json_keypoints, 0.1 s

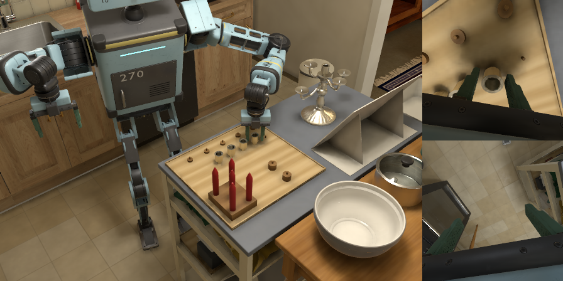R 378 -346 290, 0 0 -100, 0 100 0, 110. L 401 342 40, 0 0 -100, 42 91 0, 46. Base. Camera 1551 -259 1077, -73 26 -63, 37 93 -4
{"right": {"points": [378.4, -346.3, 410.0, 378.4, -411.0, 289.9, 378.4, -281.0, 290.2]}, "left": {"points": [400.9, 342.3, 160.2, 414.6, 371.9, 40.2, 387.3, 312.2, 40.3]}, "base": [0.0, 0.0, 0.000]}

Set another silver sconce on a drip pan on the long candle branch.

{"right": {"points": [378.4, -346.2, 409.9, 378.4, -411.0, 289.8, 378.4, -281.0, 290.1]}, "left": {"points": [400.9, 342.1, 160.2, 406.3, 353.6, 40.2, 395.7, 330.3, 40.2]}}
